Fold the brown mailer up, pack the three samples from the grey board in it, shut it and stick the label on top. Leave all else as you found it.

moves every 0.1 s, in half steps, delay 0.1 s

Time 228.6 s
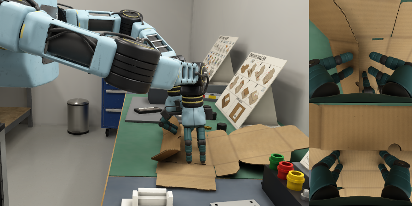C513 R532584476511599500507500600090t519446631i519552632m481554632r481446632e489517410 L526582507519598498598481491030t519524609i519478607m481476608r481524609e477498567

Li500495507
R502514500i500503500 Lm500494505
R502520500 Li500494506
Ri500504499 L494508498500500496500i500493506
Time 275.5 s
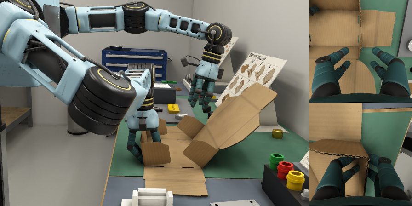C513 R496585465507600500400507496000t518494629i519506630m481505630r481493628e477530390 L536556512477597499499501600051t519533631i519466631m481467631r481533631e482491549

hold
hold
L498500502
hold
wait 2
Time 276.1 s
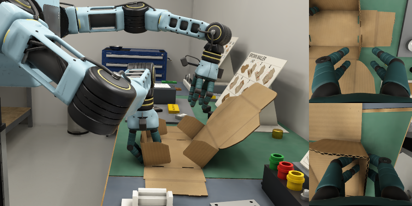C513 R496585465507600500400507496000t518494629i519506630m481505630r481493628e477530390 L536556512477597499499501600051t519533631i519466631m481467631r481533631e482491549

Rt500524486i500461464m500465471 L490500503500514498500
L483500507498530494500t500503500i500497500m500497500r500503500
L479502510497544492500
L477502510497550492500i500498500
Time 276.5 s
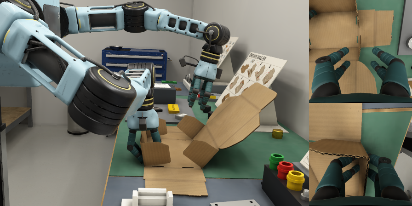C513 R496585465507600500400507496000t519494629i519506630m481505630r481493628e477530390 L535556513479598501508501600053t519535631i519465631m481466631r481534631e482491551

L477502510495552492500
L475502510495552492500t500503500i500497500m500497500r500503500
L475502510495550492500
L477504510497550492500
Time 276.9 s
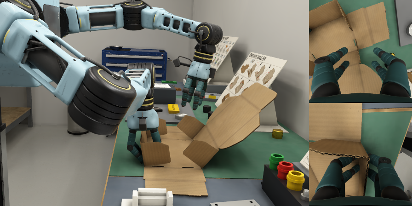C513 R496585465507600500400507496000t519494629i519506630m481505630r481493628e477530389 L531557515485599503539503592059t519538631i519463631m481463631r481537631e479488558

L477504510497550492500
L477504510497552492500t500503500i500497500m500497500r500503500
L475502512495550492500m500497500
L475502510495550492500
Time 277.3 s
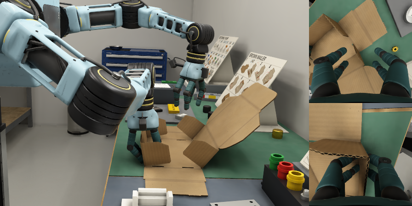C513 R496585465507600500400507496000t519494629i519506630m481505630r481493628e477530389 L528558516491600505563502577064t519541631i519460631m481460631r481540631e477487564

L477502510495550492500
L477504510495552492500t500503500i500496500m500497500r500504500e484494531
L477504510497550492500i500497500m500497500
L477504510497550492500
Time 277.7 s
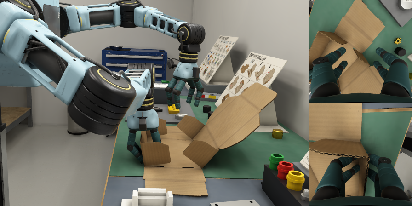C513 R496585465507600500400507496000t519494629i519506630m481505630r481493628e477530389 L525558518497600503580501559069t519543631i519458631m481458631r481542631e475487569

L477502510497550492500r500501500
L477502510495552492500t500503500i500497500m500496500r500503500
L477502512495550492500
L477504510495550492500t500502500i500497500
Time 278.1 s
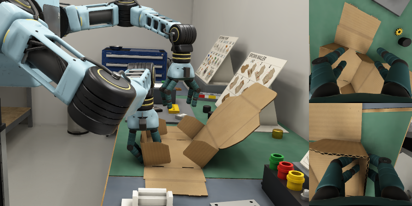C513 R496585465507600500400507496000t519494629i519506630m481505630r481493628e477530389 L522559520503600501595497531074t519546631i519455631m481455631r481545631e471487575

L477506510497548492500m500499500
Rt500523486i500461463r500532476 L479510508497544492500
L483522507496536494500
L488534505498526496500
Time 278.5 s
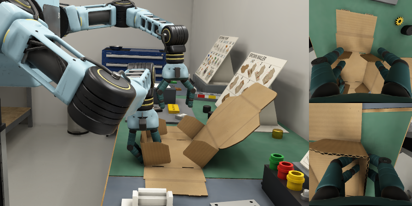C513 R496585465507600500400507496000t519494629i519506630m481505630r481493628e477530389 L519560521507600498599493510076t519546631i519454631m481454631r481546631e468487579

L492548501498516498500
L494556500
L497558492500504498500
L497554484t500496500i500504500m500504500r500496500
